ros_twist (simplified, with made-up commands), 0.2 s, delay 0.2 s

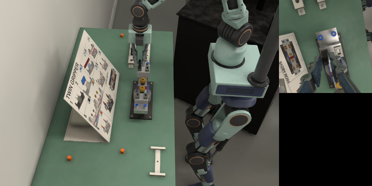R 423 33 165, -1 -1 -100, -100 -1 1, 20. Base. Camera 360 1154 1144, 4 -69 -73, -100 -7 1

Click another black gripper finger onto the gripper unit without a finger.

twist: {linear: {x: -0.004, y: -0.003, z: 0.121}, angular: {x: 0.00, y: 0.00, z: 0.00}}
gripper: {position: 0.020}
cmd_vel: {linear: {x: 0.000, y: 0.000}, angular: {z: 0.00}}
